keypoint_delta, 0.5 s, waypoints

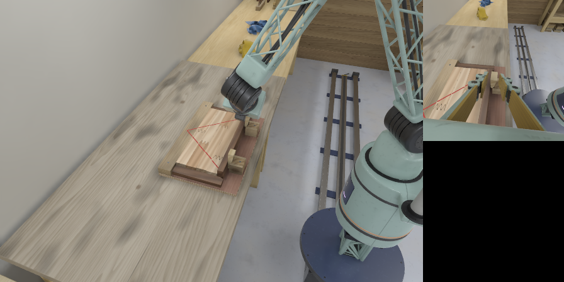R 144 662 924, 18 70 69, 94 9 -34, 34. Base. Camera 786, 0 66 75, 100 0 0

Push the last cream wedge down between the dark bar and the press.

R510454529517541443455534466 B500500500
